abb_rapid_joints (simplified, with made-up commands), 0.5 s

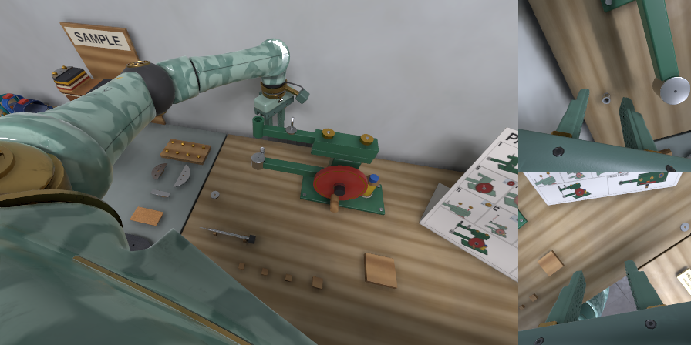R joints 87 71 -65 119 129 -121 88, 428 -336 323, 20 1 -98, 0 -100 -1, 49. L joints 75 41 -73 67 110 -100 -46, 574 318 141, 3 -9 -100, -98 18 -4, 38. Torso joints 373. Base. Head 36 52. Camera 115 44 602, 50 36 -79, 59 -81 0
T_ROB_R: MoveAbsJ [86.6,70.8,-64.9,119.5,128.5,-120.5,88.5], v10, fine, tool0;
T_ROB_R: g_MoveTo 48.6;
T_ROB_L: MoveAbsJ [75.1,41.2,-73.4,66.9,109.7,-100.3,-45.8], v10, fine, tool0;
T_ROB_L: g_MoveTo 38.0;
Set_torso [372.6];
Set_base [0.0,0.0,0.0];
Set_head [36.1,52.1];

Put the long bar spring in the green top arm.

T_ROB_L: MoveAbsJ [68.2,39.7,-73.0,54.4,104.7,-88.0,-31.1], v200, fine, tool0;
Set_base [0.0,0.1,0.0];
